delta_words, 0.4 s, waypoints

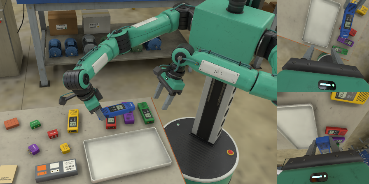R -104 795 830, 36 92 17, -42 0 91, 44. L 133 707 821, -28 95 -12, -41 0 91, 60. Camera 929, 4 63 78, 100 -6 0

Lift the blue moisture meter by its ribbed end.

R right 7 up 7 near 4 cw 15 close 10 L left 45 down 10 away 11 tipnear 2 cw 15 tipleft 9
